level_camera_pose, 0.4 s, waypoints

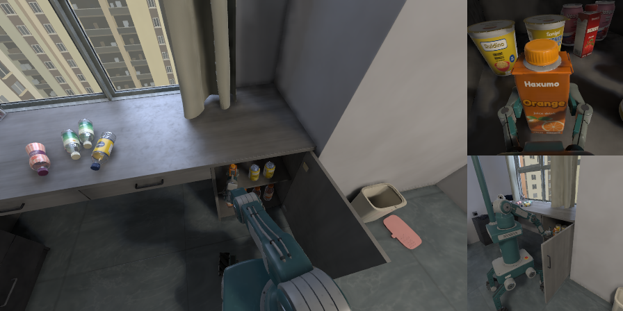R -2 978 692, 6 13 99, 100 0 -6, 47. Base. Head 0 50. Camera 1040, 0 77 64, 100 0 0
R499744423506513599600500494047 B500500500 E500500

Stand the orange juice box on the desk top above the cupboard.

R499742423506513599600500494037 E499500
